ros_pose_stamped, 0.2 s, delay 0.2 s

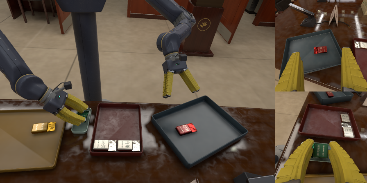R 673 -15 825, 12 74 -66, 99 -16 0, 47. L 704 401 928, 78 11 -61, 14 -99 0, 110. Camera 1220 64 1426, -73 20 -65, 20 98 8
right_pose: {position: {x: 0.6728, y: -0.0148, z: 0.8252}, orientation: {x: -0.694, y: -0.591, z: -0.313, w: 0.265}}
right_gripper: {position: 0.0468}
left_pose: {position: {x: 0.7038, y: 0.4007, z: 0.9282}, orientation: {x: -0.896, y: -0.064, z: -0.438, w: 0.029}}
left_gripper: {position: 0.1102}

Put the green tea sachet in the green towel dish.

right_pose: {position: {x: 0.6729, y: -0.0149, z: 0.8108}, orientation: {x: -0.698, y: -0.587, z: -0.314, w: 0.263}}
right_gripper: {position: 0.0610}
left_pose: {position: {x: 0.7040, y: 0.4006, z: 0.9281}, orientation: {x: -0.896, y: -0.064, z: -0.438, w: 0.029}}
